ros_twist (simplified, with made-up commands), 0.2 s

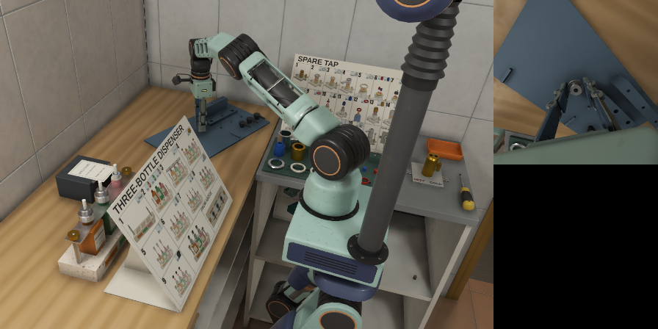R 555 -412 900, 0 0 -100, 63 -78 0, 35. Base. Camera -11 902 1722, 23 -79 -57, -95 -32 7

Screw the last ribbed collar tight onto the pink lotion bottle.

twist: {linear: {x: -0.001, y: -0.001, z: 0.028}, angular: {x: 0.00, y: 0.00, z: 0.00}}
gripper: {position: 0.027}
cmd_vel: {linear: {x: 0.000, y: 0.000}, angular: {z: 0.00}}
